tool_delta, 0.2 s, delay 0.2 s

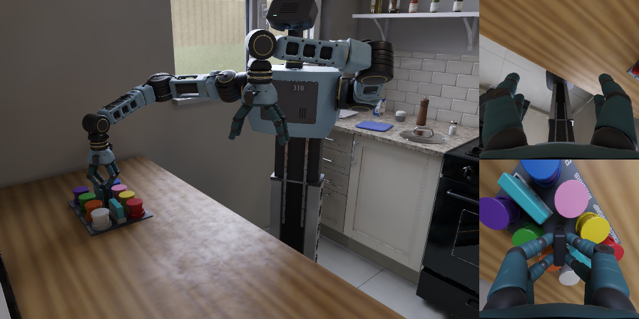R -485 543 1202, 0 100 0, 100 0 -6, 11, tips 19 -12 130, 19 14 130, -19 13 131, -19 -13 130. L 48 270 890, 0 100 0, -93 0 37, 112, tips 19 66 131, 19 -66 131, -19 -66 131, -19 66 131. Base. Camera 648, 0 35 94, 100 0 0

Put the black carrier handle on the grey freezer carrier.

R500500502500500614490t500529483i500456464m500457464r500543465 L500500500 B500500500
